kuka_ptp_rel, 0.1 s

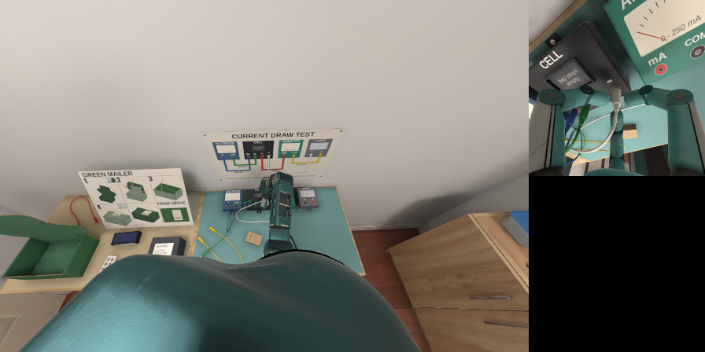R joints -25 18 81 27 -74 144, 444 234 58, -15 -1 -99, -45 -89 7, 22, tips 0 -20 137, 17 10 137, -16 9 136. Torso joints 762. Base. Head 31 54. Camera 92 38 847, 50 30 -81, 52 -85 0

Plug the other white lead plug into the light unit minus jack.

PTP_REL {A1 0.24, A2 1.16, A3 3.32, A4 0.25, A5 -4.13, A6 1.93}
GRIP(47.8)
SET_thumb({thumb_x 0.0, thumb_y -1.8, thumb_z 2.0})
SET_index({index_x 1.7, index_y 1.0, index_z 2.0})
SET_middle({middle_x -2.2, middle_y 1.3, middle_z 2.6})
